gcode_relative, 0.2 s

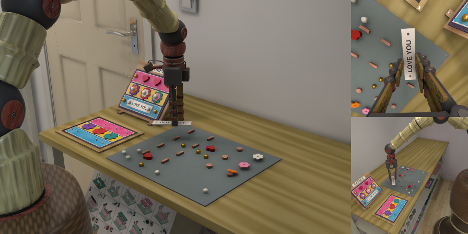R 557 470 74, 0 1 -100, 46 89 1, 28. Base. Camera 83 -966 716, 29 87 -39, 95 -32 -3

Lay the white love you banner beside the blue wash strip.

G91 G1 X-19.4 Y10.0 Z3.0 A0.0 B-0.1 C8.5 S26.8
